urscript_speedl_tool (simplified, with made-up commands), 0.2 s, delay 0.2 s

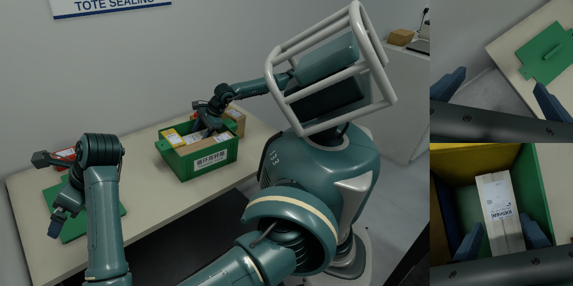R -46 689 962, -45 89 -2, -51 -25 82, 60. L -292 506 421, -49 87 10, 22 1 98, 110. Base. Camera 763, 2 60 80, 100 -3 0

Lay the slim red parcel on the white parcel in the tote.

right: speedl(in_tool([0.009, 0.006, -0.024, 0.00, 0.00, 0.00]), a=5)
right: rq_move(116)
left: speedl(in_tool([0.000, 0.000, 0.000, 0.00, 0.00, 0.00]), a=5)
left: rq_move(0)
set_base([0.000, 0.000, 0.00])
